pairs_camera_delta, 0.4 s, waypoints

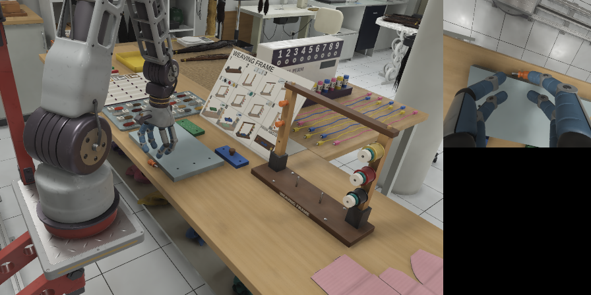R -200 6 1108, -13 88 46, -83 -35 43, 33, tips 18 -24 146, 18 25 147, -18 25 147, -18 -25 146. Base. Camera 648, 8 -86 -51

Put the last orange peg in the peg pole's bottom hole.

position x=-38 y=+25 z=+3 rotation rx=-4.5 ry=+15.0 rz=+10.8 grip=+1 thumb thumb_x=+0 thumb_y=+0 thumb_z=+0 index index_x=+0 index_y=+0 index_z=+0 middle middle_x=+0 middle_y=+0 middle_z=+0 ring ring_x=+0 ring_y=+0 ring_z=+0 | base forward=+0 left=+0 turn_left=+0.0
